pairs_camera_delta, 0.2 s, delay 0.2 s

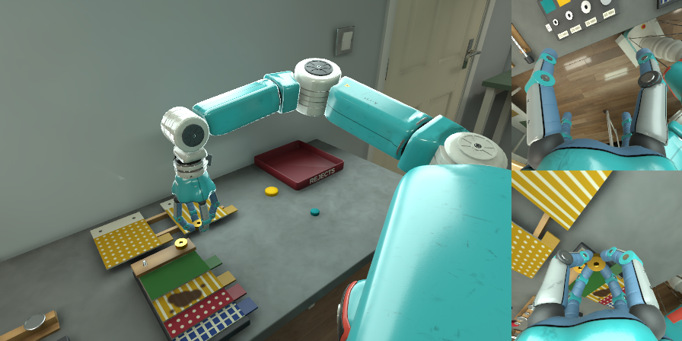R -121 111 696, 3 87 50, 55 40 -73, 19, tips 0 -17 123, 16 0 123, 0 15 122, -16 0 123. L -296 138 183, 4 87 50, 48 -45 75, 126, tips 0 73 123, 73 0 123, 0 -73 123, -73 0 123. Base. Camera 519, -4 -87 -50

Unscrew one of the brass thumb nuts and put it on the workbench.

R: position x=+67 y=-11 z=+50 rotation rx=+1.5 ry=+36.8 rz=+20.9 grip=-15 thumb thumb_x=+0 thumb_y=+14 thumb_z=-7 index index_x=-19 index_y=+0 index_z=-11 middle middle_x=+0 middle_y=-18 middle_z=-10 ring ring_x=+19 ring_y=+0 ring_z=-11 | L: position x=+0 y=+0 z=+0 | base forward=+0 left=+0 turn_left=+0.0
